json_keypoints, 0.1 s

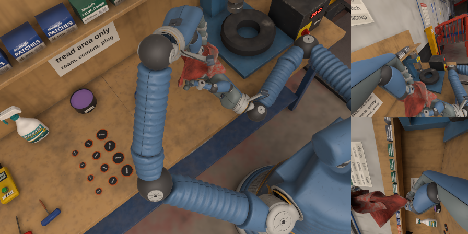R 582 200 1169, 29 78 55, 95 -27 -13, 0, tips 26 60 199, 37 84 201, 7 82 200, -22 81 194. L 555 185 1400, 7 -30 -95, -69 68 -26, 0, tips 28 -61 196, 37 -86 200, 7 -85 199, -22 -81 194. Camera 55 566 2170, 40 -19 -90, -60 -80 -9
{"right": {"points": [546.4, 105.7, 1102.7, 572.2, 202.4, 1169.8, 591.3, 196.9, 1167.3], "thumb": [26.1, 60.2, 198.9], "index": [37.3, 83.6, 201.0], "middle": [6.8, 82.1, 199.6], "ring": [-22.1, 81.1, 194.0]}, "left": {"points": [547.2, 221.5, 1513.7, 548.2, 191.8, 1397.0, 561.9, 178.3, 1402.2], "thumb": [28.0, -60.9, 196.3], "index": [36.9, -86.0, 199.8], "middle": [7.0, -85.1, 199.4], "ring": [-21.9, -80.9, 194.1]}}

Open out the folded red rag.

{"right": {"thumb": [29.1, 89.2, 188.9], "index": [36.3, 65.6, 194.0], "middle": [7.8, 75.1, 196.6], "ring": [-22.1, 80.8, 194.0]}, "left": {"points": [547.2, 221.4, 1513.8, 548.2, 191.8, 1397.1, 561.9, 178.2, 1402.3], "thumb": [29.2, -80.8, 189.3], "index": [36.1, -71.0, 193.8], "middle": [8.0, -78.4, 196.1], "ring": [-21.9, -80.8, 194.1]}}
